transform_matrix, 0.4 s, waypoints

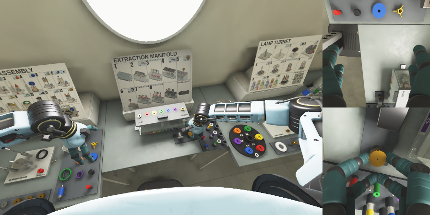R 396 -216 41, 0 0 -100, 93 36 0, 18, tips 19 -15 131, 19 19 132, -19 7 127, -19 -4 127. L 313 275 219, 0 0 -100, 100 10 0, 112, tips 19 66 131, 19 -66 131, -19 -66 131, -19 66 131. Base. Head -5 55. Camera 125 -6 717, 57 -5 -82, -9 -100 0
right matrix: -0.356 0.934 -0.001 0.396 0.934 0.356 0.002 -0.216 0.002 0.000 -1.000 0.041; gripper: 0.018; thumb: 0.019 -0.015 0.131; index: 0.019 0.019 0.132; middle: -0.019 0.007 0.127; ring: -0.019 -0.004 0.127
left matrix: -0.100 0.995 0.003 0.313 0.995 0.100 -0.005 0.275 -0.005 0.003 -1.000 0.219; gripper: 0.112; thumb: 0.019 0.066 0.131; index: 0.019 -0.066 0.131; middle: -0.019 -0.066 0.131; ring: -0.019 0.066 0.131
base: 0.000 0.000 0.000
head: -0.089 0.961

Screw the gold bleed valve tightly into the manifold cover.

right matrix: -0.356 0.934 -0.001 0.396 0.934 0.356 0.003 -0.216 0.003 0.000 -1.000 0.084; gripper: 0.004; thumb: 0.019 0.001 0.123; index: 0.019 -0.009 0.119; middle: -0.019 -0.005 0.121; ring: -0.019 0.008 0.119
left thumb: 0.019 0.066 0.132; index: 0.019 -0.065 0.132; middle: -0.019 -0.065 0.132
head: -0.092 0.960
